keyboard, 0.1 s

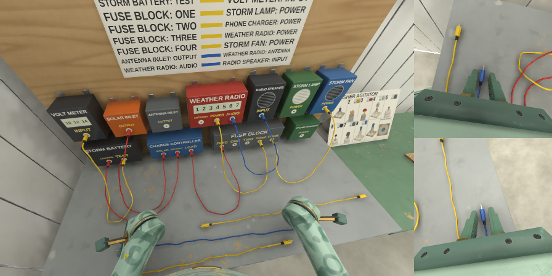R 374 636 161, 58 81 6, 10 0 -99, 23. L -275 636 98, -58 81 -6, -10 0 100, 23. Base. Head 0 47. Camera 1476, 0 74 68, 100 0 0

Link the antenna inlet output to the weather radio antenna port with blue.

R> f6 L> f5 w1
